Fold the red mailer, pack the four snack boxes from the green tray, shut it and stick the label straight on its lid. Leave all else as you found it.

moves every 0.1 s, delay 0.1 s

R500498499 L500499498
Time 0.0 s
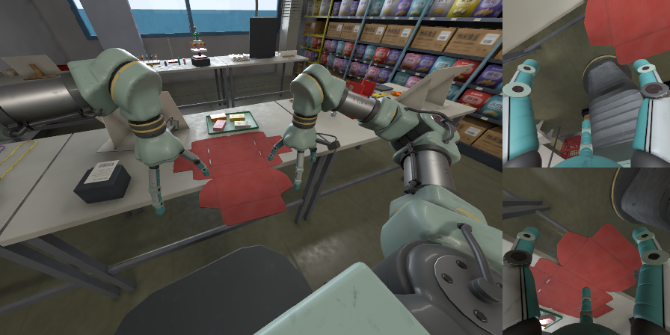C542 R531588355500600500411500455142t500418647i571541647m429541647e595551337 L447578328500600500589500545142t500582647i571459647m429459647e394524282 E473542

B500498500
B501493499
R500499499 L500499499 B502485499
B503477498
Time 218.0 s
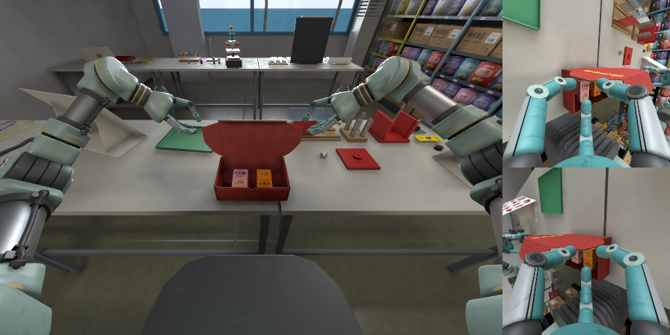C543 R549570386434571524554567450036t500474647i523513647m478513646e610547307 L447570386566571525553432551036t500526647i523487646m478487646e389559311 E500542

L501499500
L501499500
hold
hold
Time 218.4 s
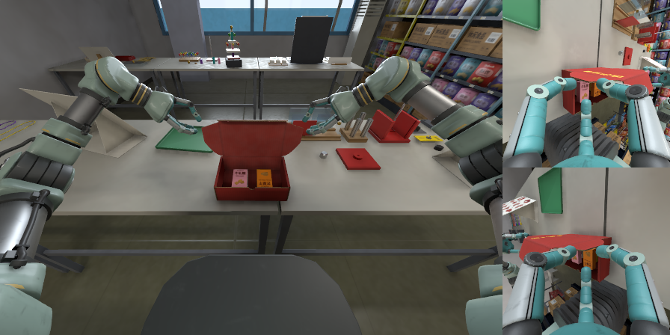C543 R548570386434571524554567450036t500474647i523513647m478513646e610547307 L447570386566571525553432551036t500526647i523487646m478487646e389559311 E500542

hold
R490509505501497500500t500501500i498499500m501499500 L510509505501505501500t500499500i499500500m501501500
R480519510502495499500t500506498i492496497m508496497 L520519511503508502500t500494498i494503498m506504498
R476524510502495499500t500502499i498499499m502499499 L524523512502508502500t500496500i498501500m502501500
R481519507t500506498i493496497m507496497 L519519508t500498499i497502499m502501499
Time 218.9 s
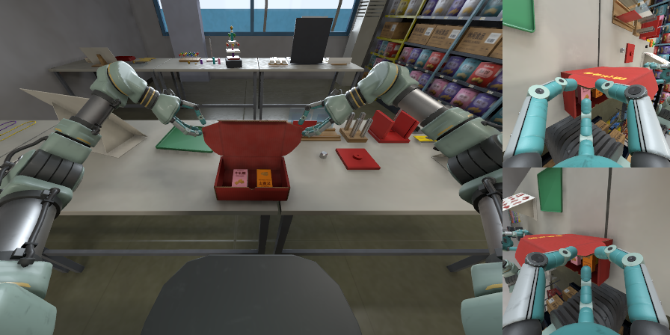C543 R544575388433571523556568453027t500477646i518511645m481511645e608549310 L451575389567571522557432546029t500523646i520488646m481489646e392560313 E500543

R489510501t500501502i500500502m499500502 L511510502t500494498i492504497m508504497
Rt500502502i499499502m500500502 L505503498t500496501i498501501m502501501
Rt500502501i499499502m500500502 Lt500498502i499501502
Rt500505500i496498501m503498501 Lt500498501i500500502m500500502
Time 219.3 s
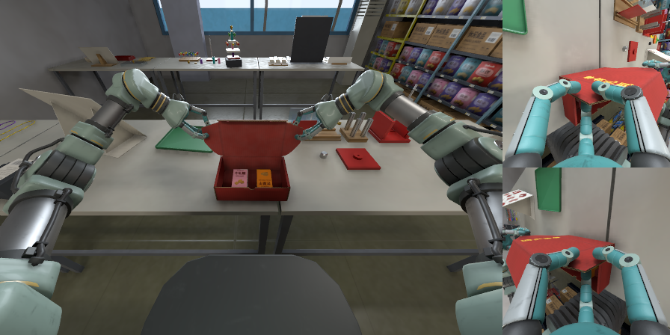C543 R540579389433571522557568454024t500480647i517510647m482510646e605552312 L455579390567571520559432545021t500518646i516490645m484491645e396562315 E500542

Rt500506500i495497500m504498500 Lt500495500i497502501m503502501
Rt500505500i495497500m505498500 Lt500495500i496502500m504502500
Rt500505500i494497500m505497500 Lt500495500i495503500m504503500
Rt500505500i495497500m505497500 Lt500495500i495503500m505503500
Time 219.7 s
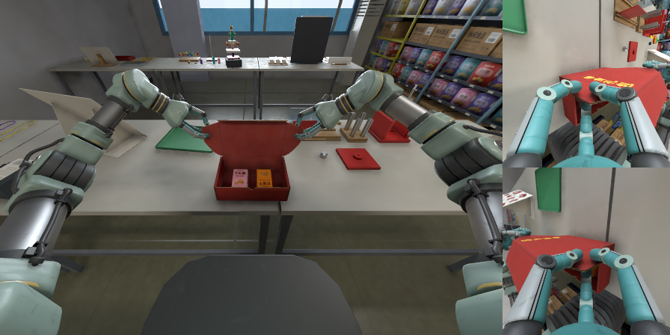C543 R540579389433571522557568454013t500486647i512507647m486508647e605552311 L455579390567571521559432545014t500514647i514492647m486492647e396562315 E500542

Rt500505500i494497500m505497500 Lt500495500i495503500m505503500
Rt500505500i494497500m503498500 Lt500495500i495503500m500500499
Rt500506499i495497499m501500499 Lt500495500i495503500
Rt500505497i494496496m507496496 Lt500495499i495503499
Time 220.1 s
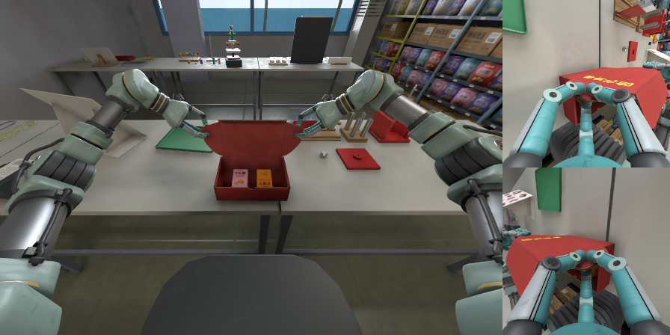C543 R540579389433571522557568454004t500491648i507504648m489506648e605552312 L455579390567571521558432545005t500508647i508495647m488493647e396562315 E500542

Rt500509494i487493491m515491491 Lt500495497i493504496m509506496
Rt500514491i482489486m521488487 Lt500490493i487508490m516510491
Ri481489485m521488486 Lt500486490i482511485m521512487
Rt500514492i482490486 Li483511487
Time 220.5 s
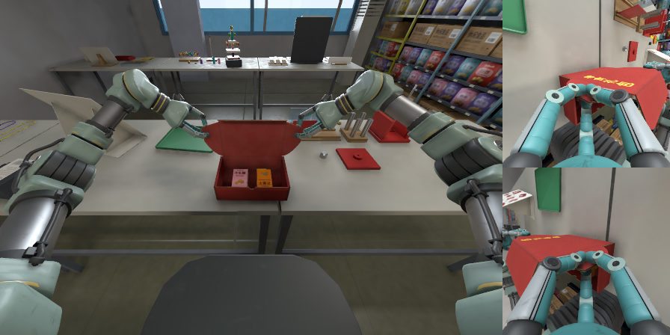C543 R540579389433571522557568454000t500493646i505503646m490505647e605552312 L455579390567572520559432545000t500506646i505496646m490494646e396562315 E500542

Lt500487492m519511488
R500498498 L499498498i484510488
hold
L499498497
R500499498 Le504505501
R500499496500502500500 L500498496500498499500
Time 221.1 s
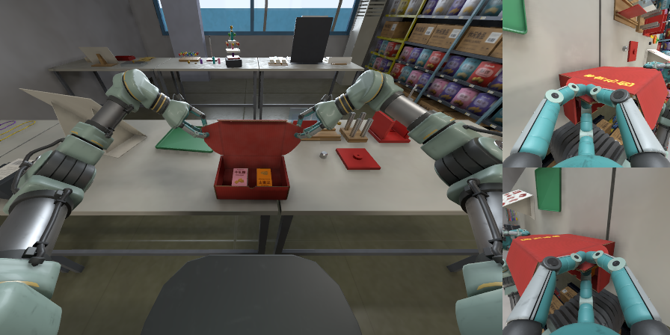C543 R540579389433571522557568454000t500493646i505503646m490505647e605552311 L455579390567572520559432545000t500506646i505497646m490495646e396562315 E500542

R499499491495509502500 L501499491496491498500
R498499484490517504500 L502498485490483496500
R497499480487523506500 L503498480487477494500
R496499479486525507500 L504498479486475493500
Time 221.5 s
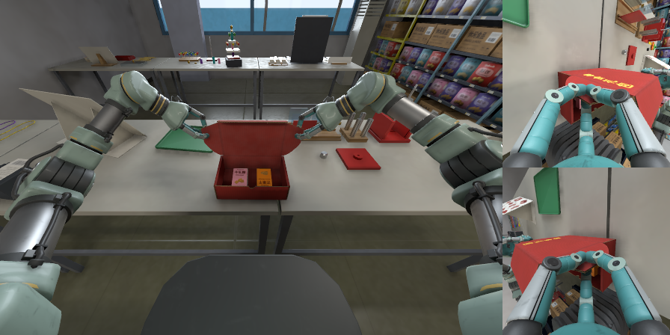C543 R540579387434571525551566445000t500493646i505502646m491505646e608552309 L455579388566571523552434554000t500506645i506497646m491494646e394566313 E500542

R492499481488526508500 L507499480488474492500
R488499482490527509500m518488487e512504489 L511499483490474491500
R485500483492527509500m517487488e511504489 L513500484492473491500i482509487m516513489
R484500484493527510500m515486488e508503492 L516499484493473491500i481508487m514514489
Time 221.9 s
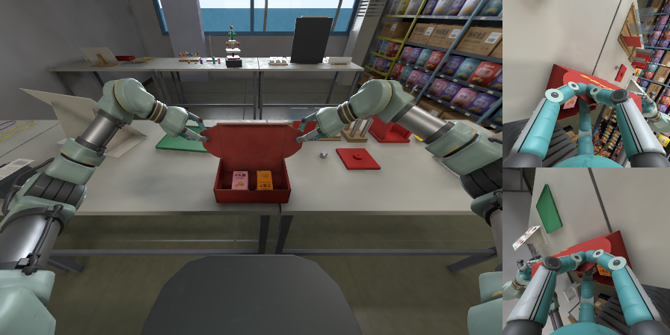C543 R539579381438570535523560423000t500493646i506502646m493507646e615554303 L456579382563570534525440576000t500506645i507498646m494492645e388572308 E500542

R483500486492526511500 L517500485492474490500
R483501488490524513500m517487488 L518501487492474488500i482509488
R482502490488522515500 L518502489491475487500
R481503490487521516500m519488487 L520503489491476486500
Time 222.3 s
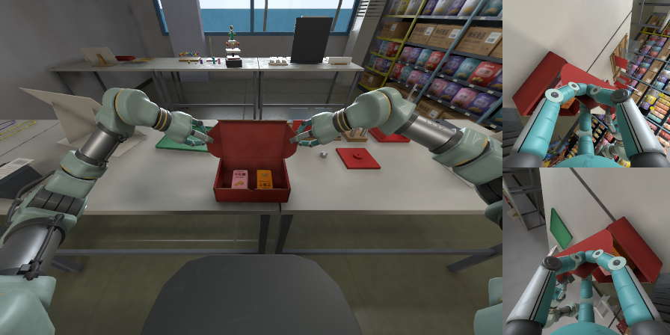C543 R534578377443566549488552415000t500493646i506501646m491506647e618555301 L460578378557566548490447584000t500506646i507498646m492493646e388578306 E500543

R480504491487521517500 L520503490490477485500i482508488
R481506489489520517500 L519505489492478485500m517514487
R484512483498513514500m521486485 L515512484500484488500
R489520476509506509500 L510520476510492492500m519513486
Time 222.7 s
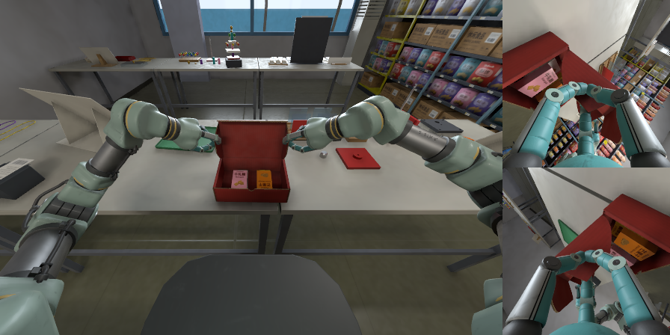C543 R529579374445562555456534417002t500492646i506500646m489508648e617558301 L466579374552562558456461581002t500507646i507499645m490492647e391585306 E500542

R492528471517499505500 L505528471517499496500
R495533470520495503500i481493488 L503532470520504498500
R496537474521491501500 L501536474520507500500
R497538479520490500500 L500537479519509501500
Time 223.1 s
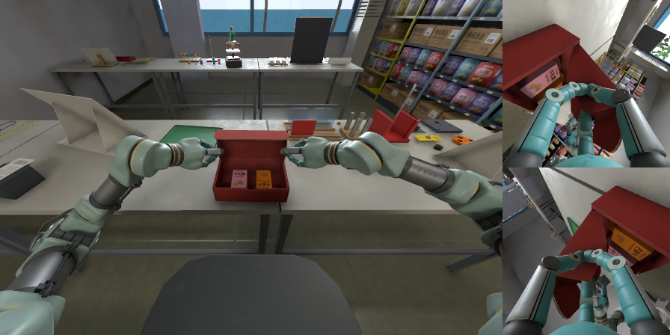C542 R528586366443547568448543426003t500491646i506499645m489508648e622570294 L467586366552547572447451570003t500507646i506499645m488492648e388600295 E500542

R497528486513492499500 L501527487513507502500t500491495i489505493m516510490
R496516492506495500500 L502514493507505502500t500502499i500499498m506504495
R496505497 Lt500509501i508494501m499500498
L502501499501503501500t500510502i509494502m498499499
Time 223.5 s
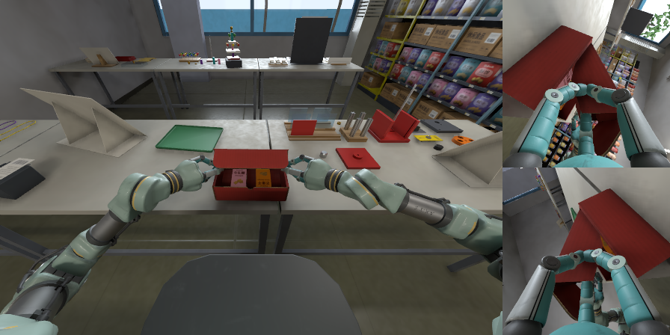C542 R528595361438534571454557432003t500491646i506498645m489508648e625580284 L467595361556534576453438563004t500508645i506497645m487492648e386611280 E500542

L501500500501502501500t500511503m499499499
L499500500501502502500t500509502
hold
L500499500501501502500
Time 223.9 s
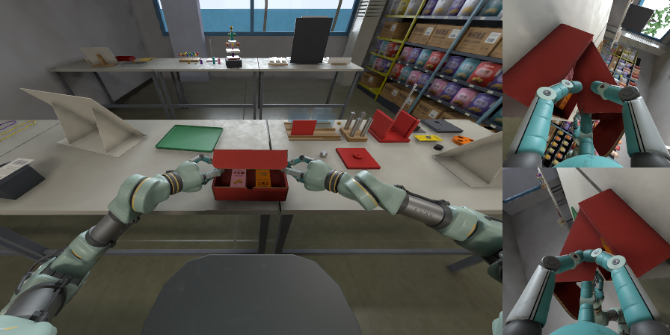C543 R528595360438533571454558433004t500491647i507498645m489508648e625581284 L467596360557534575455437563019t500518646i514492647m485491647e385611279 E500542

Lt500501500i498501499m502501499
L500499500t500493497i492504496m508504496
Lt500488495i486508492m514508492
Lt500484493i483510490m517510490
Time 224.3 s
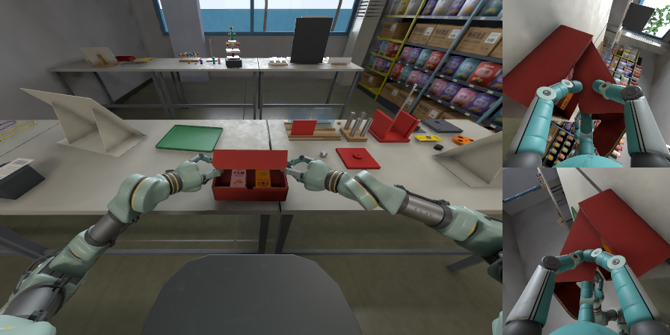C543 R528595360438533571454558432003t500491647i507498645m489508648e625581284 L467596360557534575456436563017t500519646i513493646m487492646e385610279 E500542

hold
Lt500490496i490503495m515510491
Lt500494497i495499498m512508493
Lt500498499i500496501m507505496
Lt500500501i503495503m504504498
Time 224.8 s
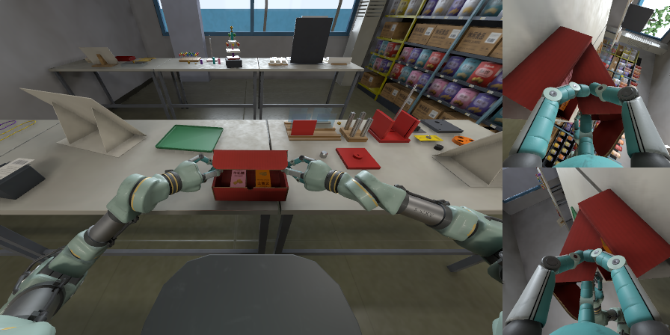C543 R528595360438533571454557432003t500491647i506498645m489508648e625581284 L466596360556534575456436563005t500513644i505501641m488492645e385610279 E500542

Lt500501500m504503498
L502499497t500505501i508493504m499500499
L500499493t500510502i513490504m493496500
L498499488t500512503i515489504m490494501
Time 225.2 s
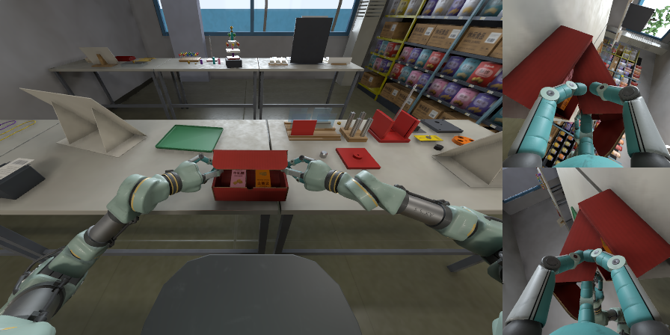C543 R528595360438533571454557432003t500491647i506498645m489508648e625581284 L467596360557535575456436563013t500515644i510495644m486492646e385610279 E500542

L492498484t500511502i511493502m491495501
L482497483i507495501
L471493485499500500500t500505500i506496500m495497500
L461488490497498500500t500511500i510494500m489494500
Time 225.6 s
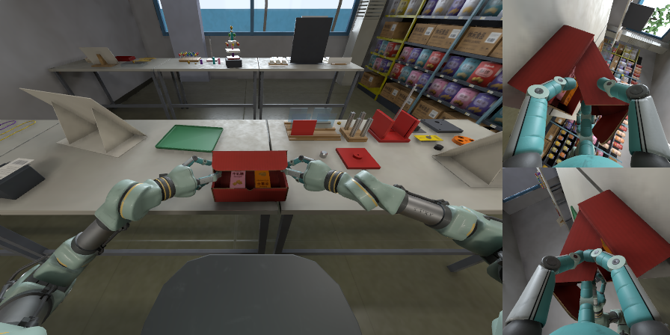C543 R528595360437533570454557432003t500491647i507498645m489507648e625581284 L463595355557534575456436563039t500528647i524486647m477487647e381610275 E500542

L462483494492493501500t500513500i511493500m488493500e473467492
L472479496484487503500m492496499e480456518
L486475497478482504500m496498500e494452545
L494474497474478504500m499500500e507449562
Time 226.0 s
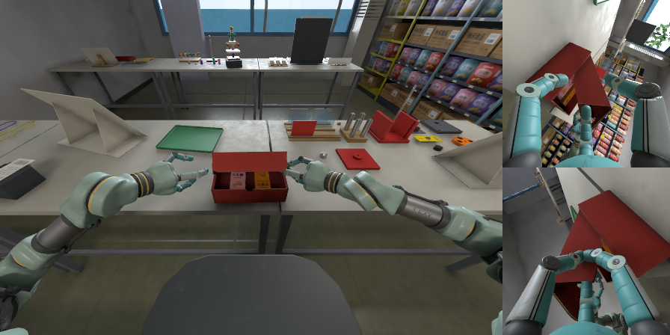C542 R528596360437534570455557432003t500491647i507498645m489507648e626581284 L451591353549545575451443566066t500541647i535480647m464479647e372600272 E500542

L495473496472476504500
L495472495471476505500
L495472495470476505500e519430554
L495472495470477505500e518422542
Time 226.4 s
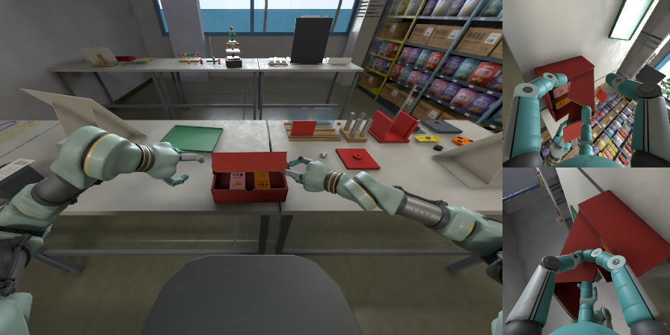C543 R527596360437534570455557432003t500491647i506498645m489507648e625581284 L448582351525572565434464565067t500542647i536479647m464479647e376580293 E500542

L495472496471476505500e517420531
L497472497473477505500e520427523
L505473498477480504500e525437520
L525477500485488502500e533449521
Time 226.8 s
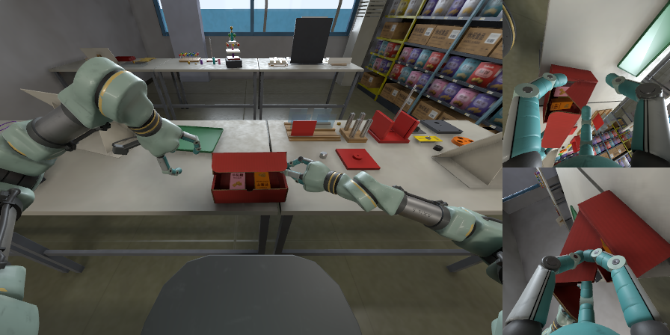C543 R527596360437534570455557432003t500491647i506498645m489507648e625581284 L446574349504592540417481553067t500542647i536479647m464479647e382552306 E500542

L545481503493495501500e541460524
L558485504e548470526
L561487505e552480526
L561492506
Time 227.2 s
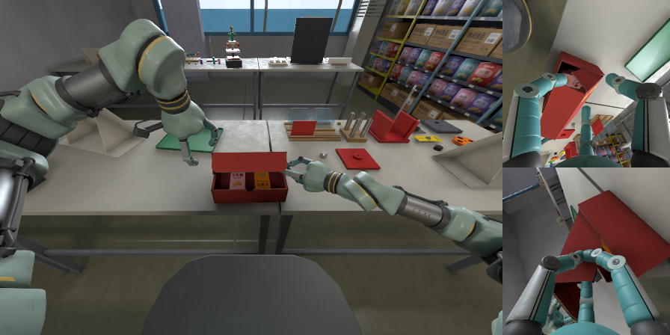C543 R527596360437534570455557432003t500491647i506498645m489507648e625581284 L462567350500595530414485548067t500542647i536479647m464479647e396536314 E500542

L560499508
L560506510
L558510512e553500516
L553513511e548501512
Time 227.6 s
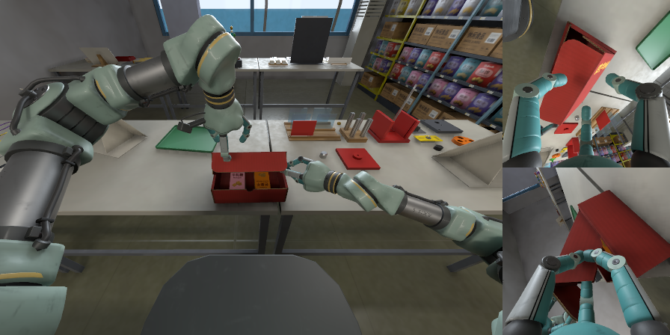C543 R527596360437534570455557432003t500491647i506498645m489507648e625581284 L484567354500595530414485548067t500542647i536479647m464479647e416532323 E500542

L544513509e541505509
L527515504
L511515501
L501511499
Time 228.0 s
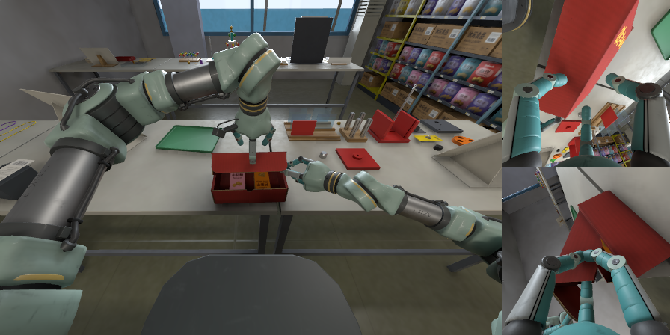C543 R527596360437533570455557432003t500491647i506498645m489507648e625581284 L498573357500595530414484549067t500542647i536479647m464479647e431533326 E500542

hold
hold
Li501500500
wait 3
L498499499
L497499499
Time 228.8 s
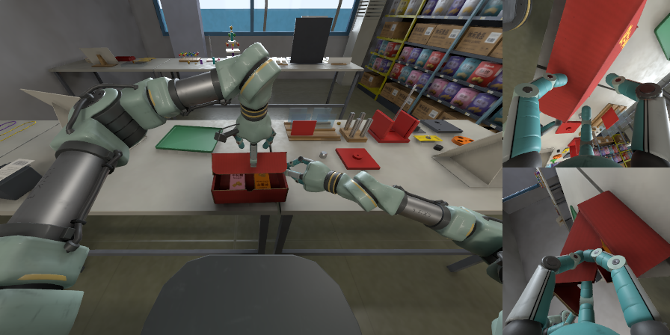C543 R527596360437534570455557432003t500491647i507498645m490507648e625581284 L499575357500595531414485549067t500542647i535479647m464479647e431535327 E500542

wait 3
Rt500511494i486496492m515490490
Rt500503498i496499498m505497497
Rt500499500i501500500m499500500
Rt500498500i502501500m498501500
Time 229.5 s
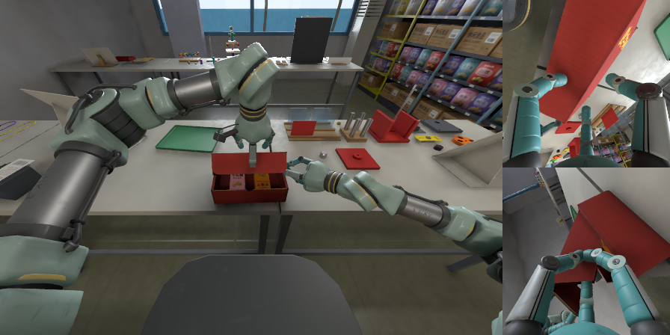C543 R527596360437534570455557432005t500489647i507498645m489508648e625581284 L498575357500595531414485549067t500542647i536479647m464479647e431535327 E500542

Rt500498500i503502500m498502500
Rt500497500i504503500m497502500
Rt500496500i505506501m497502499
Ri504507501m498500498
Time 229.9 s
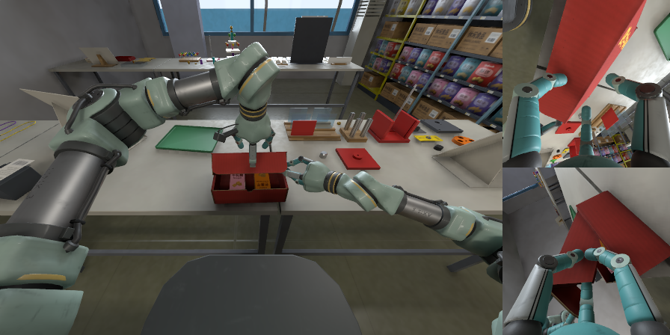C543 R527597360437534569455557431012t500486647i511501645m486510648e625581283 L498575357500595531414485549067t500542647i536479647m464479647e431535327 E500542

Ri503506501
Ri502504501m500499500
Ri501504501m500499500
Ri501504501
Rt500495500i505506501m497502500 Li501500500
R499499496t500489500i511510501m492505500e499505498
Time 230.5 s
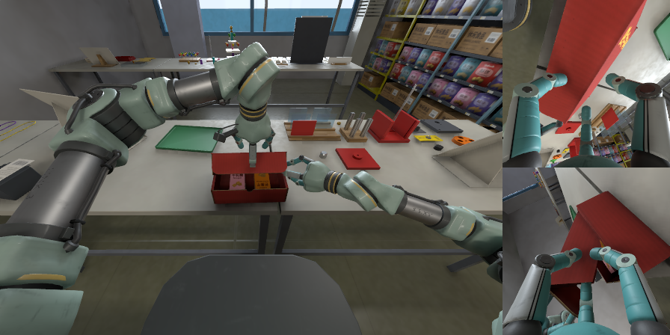C543 R527597360437534569455557431017t500484647i515507646m485509647e625581283 L498575357500595531414485549067t500542647i536479647m464479647e430535327 E500542

R500499493i511510500e500507495
R502499488i508506500e502508491
R506497484i501500500e506503487
R516495483i498497500
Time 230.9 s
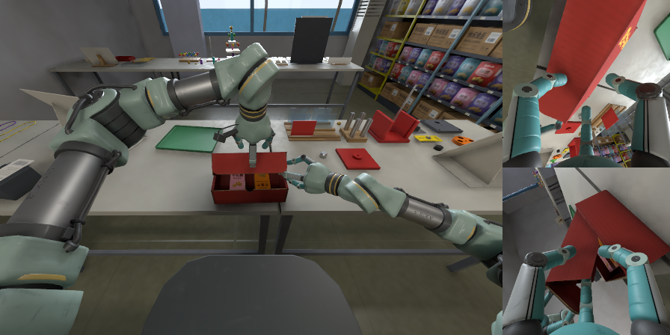C543 R528597358437534569455557431039t500473647i525517647m477513647e625583282 L498575357500595531414485549068t500542647i536479647m464479647e431536327 E500542

R527493485500499499500t500495500i502499500m495503500
R537490494498498496500t500493500i505501500m494503500
R539487503494497493500m495502499
R529484513489496487500m497501500e507460507
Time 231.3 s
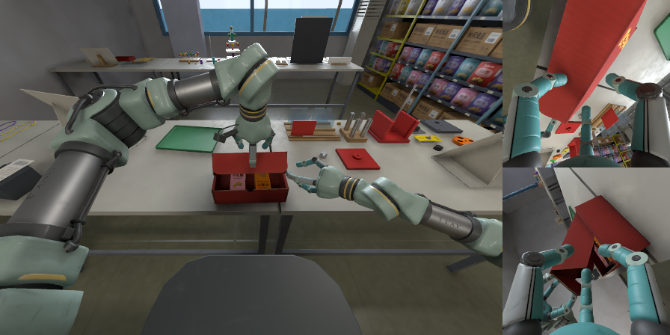C543 R536595353437536569457557430046t500469647i527515647m473516647e632577273 L498575357500595531414485549068t500542647i536480646m464479647e431536327 E500542

R516483518484494482500i501501500m499501500e494468528
R506482521480491477500 Li500500501
R504481522477489475500
R504480523476488473500
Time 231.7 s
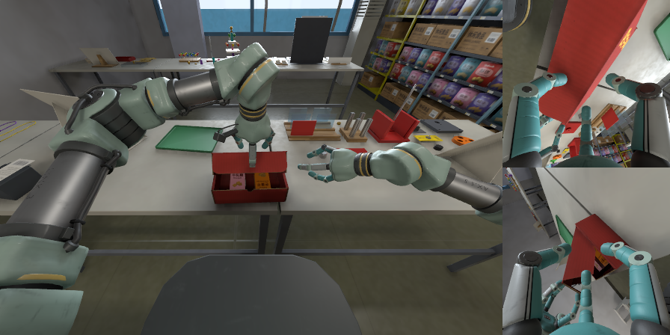C543 R545591359442559556472551419052t500466647i530517647m470517647e631564280 L498575357500595531414485549068t500542647i536479647m464479647e430535327 E500543

R504480524476489473500 Li499500500
R504481524476489472500
R504482525477490473500 Li499500499
R494488528482492478500
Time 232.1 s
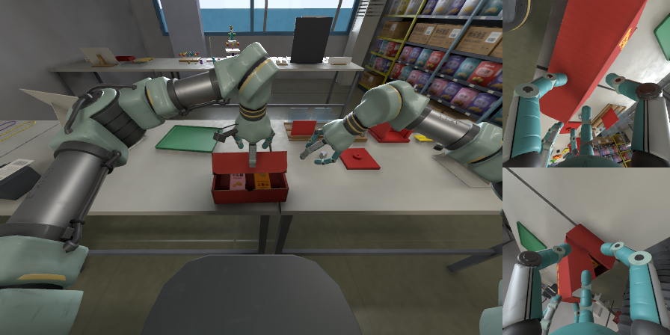C543 R547585367460588527499528404052t500466647i530517647m471517647e617548301 L498575357500595531414485549067t500542647i536479647m464479647e430535327 E500542

R480498533489495486500
R467509537
R461515540
R458517540
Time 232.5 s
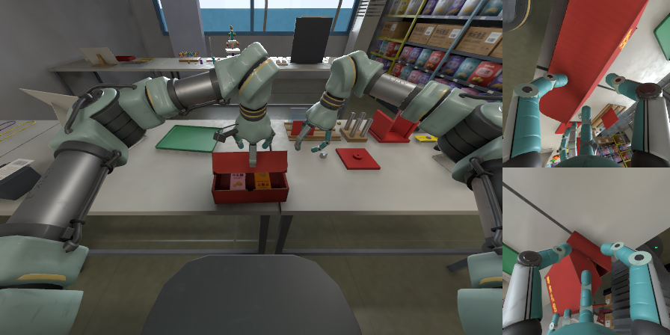C543 R543584378478597508510510401052t500466647i530517647m471517647e595537316 L498575356500595531414485549067t500542647i535480646m464479647e431535326 E500542

R457517540
R454517533
R450519524 Li501499501
R447521513
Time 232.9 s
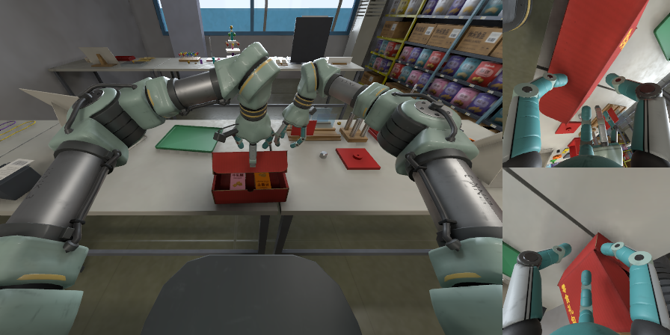C543 R527590393478597507511510401052t500466647i530517647m471517647e572540326 L498575356500595531414485549067t500542647i535480646m464479647e431535326 E500542

R445523505
R451525500
R460528497
R475528493
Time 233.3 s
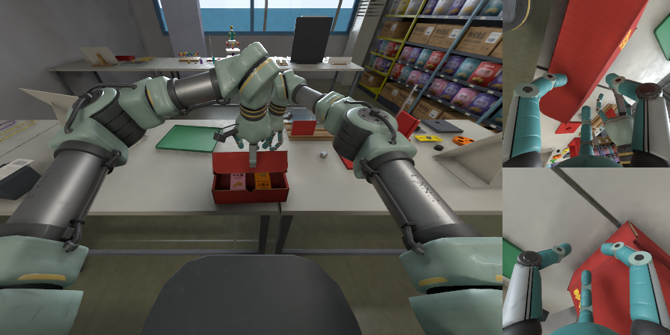C543 R508599397478597508511510401052t500466647i530517647m471517647e552545329 L498575356500595531414485549067t500542647i536479647m464479647e431535326 E500542

R486525489 Li501500500
R495516489
hold
hold
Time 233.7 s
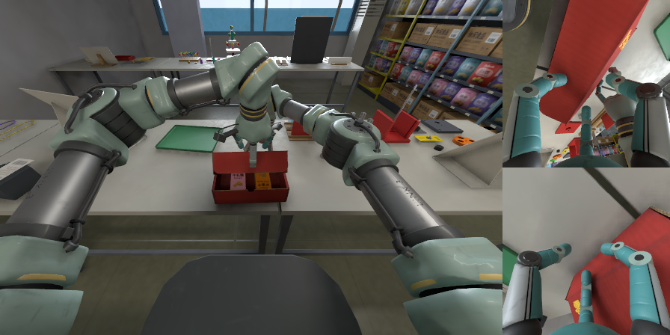C543 R501609394479597508510510401052t500466647i530517647m471517647e550551329 L498575356500595531414485549067t500542647i536479647m464479647e431535326 E500542

hold
L499505499501497500500
L498512499502494500500
L498518496504494500500e499511502
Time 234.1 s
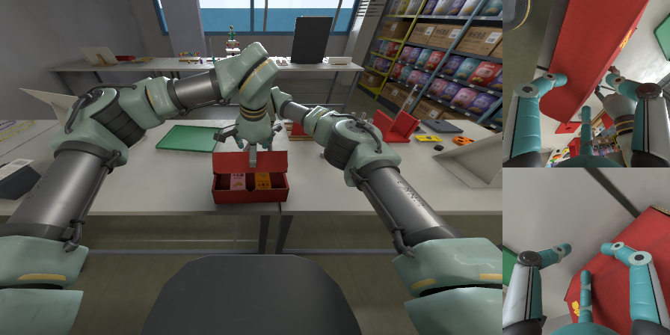C543 R501609394478597508510511401052t500466647i530517647m470516647e551551329 L498575356500595531414485548067t500542647i536479647m464479647e431535326 E500542

L499521494505497500500e496509501
Rm501502500 L500522494506499500500e496509501
L500524498506500500500t500499500i500500499e496511501
L500524503503500500500m501500500e498510501
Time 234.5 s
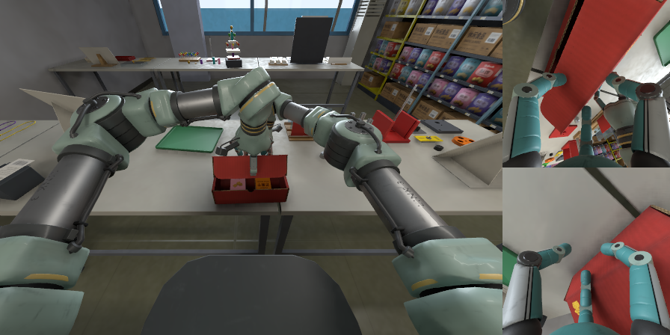C543 R501609394478597508510511401052t500466647i530517647m470516647e551551329 L498583355498593536411482542068t500542647i537479647m464480647e430538327 E500542

L500523506498500500500
L500515505i497502500
L500508503t500499499
Rm501502500 Lt500498499i497502500m503500499
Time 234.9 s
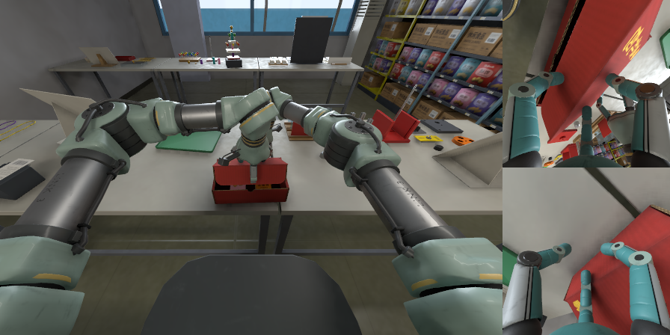C543 R501609394478597508510511401052t500466647i530517647m471516647e551551329 L498590357498593537411482542071t500542647i540477646m463480647e430541327 E500543

Lt500493499i491505499m509503498
Rm500503500
Lm508503499
Lt500494499m507503499
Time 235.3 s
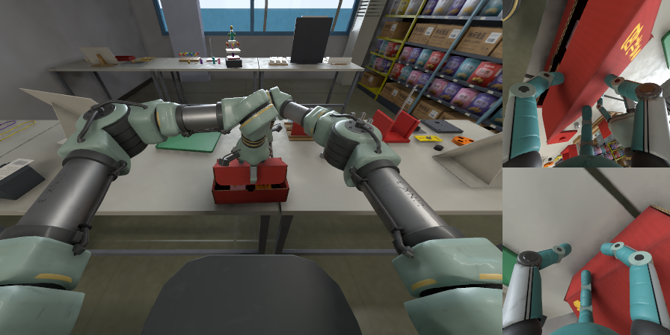C543 R501609394478597508510510401052t500466647i530517647m471517647e551551329 L498591357498593536411482542067t500539646i540477646m466482646e430542327 E500542

Li491505499m507502499
Lm507502499
R500499496 L500505496502501500500
R500499495 L500511492505502500500t500497500i494503499m504500500
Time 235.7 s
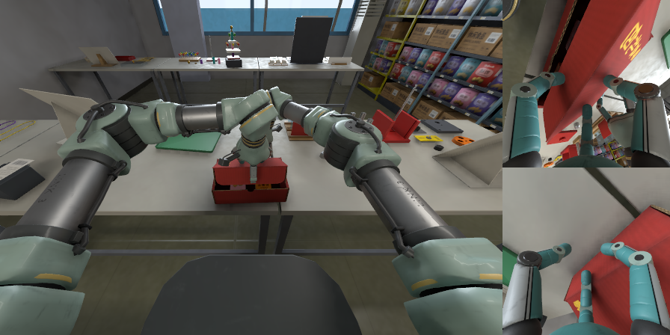C543 R501609394478597508510510401052t500466647i530517647m471517647e551551329 L498591357498593537411482542063t500538646i538478647m467483646e430542327 E500542

R500499494 L501515489508502500500t500498500i496502499m503499500e496505500
L501514486508501500500t500499500i497502499m502498500e499501500
R500499496 L501509484502501500500t500499500i498501500m501498500e500499500
L501505482494500500500t500501500
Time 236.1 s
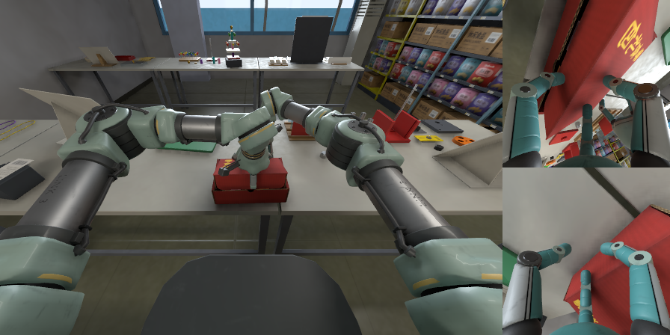C543 R501609393478597508510511401051t500466647i530516647m471516646e553551329 L498595354499590545412478542063t500537646i539478647m467484646e429542327 E500543

Rm500503500 L500505486487500500500m501498500
Rm499500500 L500508491483500500500t500502500m499497500
Rm500498500 L500511496481500500500t500502500
Rm500498500 L500513499481500499500
